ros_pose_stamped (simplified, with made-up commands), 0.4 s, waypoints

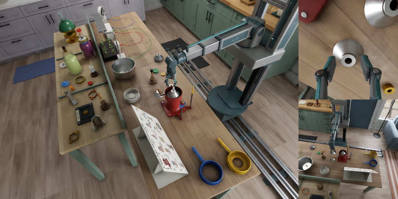R 731 27 40, 0 0 -100, 70 -71 0, 52. Camera 1167 917 1071, -16 -62 -77, -93 36 -9
pose: {position: {x: 0.7309, y: 0.0270, z: 0.0401}, orientation: {x: -0.925, y: -0.380, z: -0.001, w: 0.002}}
gripper: {position: 0.0520}

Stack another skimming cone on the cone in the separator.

pose: {position: {x: 0.7312, y: 0.0270, z: 0.0401}, orientation: {x: -0.925, y: -0.380, z: -0.004, w: 0.001}}
gripper: {position: 0.0120}
